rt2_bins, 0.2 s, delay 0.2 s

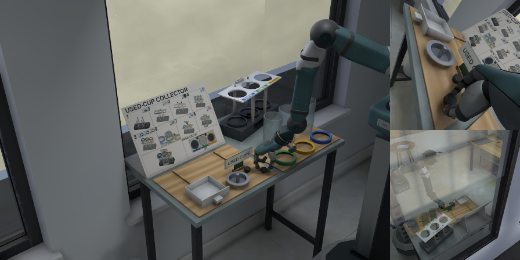R 347 -389 27, 0 0 -100, 57 -82 0, 12, tips 15 27 124, 16 64 125, 6 43 73. Base. Camera 1557 540 1077, -58 -64 -50, -73 68 -3

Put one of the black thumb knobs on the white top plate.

0 126 127 140 128 128 128 255 129 128 127 128 127 128 128 128 127 128 128 128
